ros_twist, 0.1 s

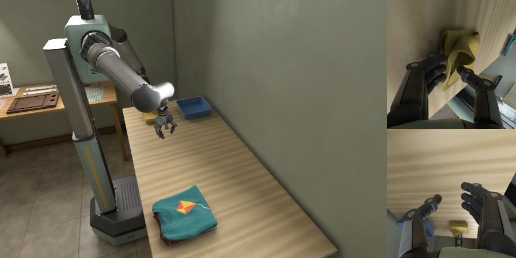R 337 -236 154, 10 14 -99, -99 1 -11, 39, tips 0 -29 145, 23 27 147, 0 27 147, -23 28 147. L 331 263 42, 1 -70 -71, 1 -71 70, 20, tips 0 19 145, 23 -18 147, 0 -18 147, -23 -18 147. Base. Camera 128 -1261 897, 28 77 -57, 94 -34 0

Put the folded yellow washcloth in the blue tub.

right_twist: {linear: {x: 0.000, y: 0.000, z: 0.000}, angular: {x: 0.00, y: 0.00, z: 0.00}}
right_gripper: {position: 0.039}
right_thumb: {thumb_x: 0.000, thumb_y: 0.000, thumb_z: 0.000}
right_index: {index_x: 0.000, index_y: 0.000, index_z: 0.000}
right_middle: {middle_x: 0.000, middle_y: 0.000, middle_z: 0.000}
right_ring: {ring_x: 0.000, ring_y: 0.000, ring_z: 0.000}
left_twist: {linear: {x: -0.001, y: 0.045, z: 0.000}, angular: {x: 0.29, y: 0.06, z: 0.02}}
left_gripper: {position: 0.025}
left_thumb: {thumb_x: 0.000, thumb_y: 0.038, thumb_z: 0.000}
left_index: {index_x: 0.000, index_y: -0.039, index_z: 0.000}
left_middle: {middle_x: 0.000, middle_y: -0.038, middle_z: 0.000}
left_ring: {ring_x: 0.000, ring_y: -0.039, ring_z: 0.000}
cmd_vel: {linear: {x: 0.000, y: 0.000}, angular: {z: 0.00}}
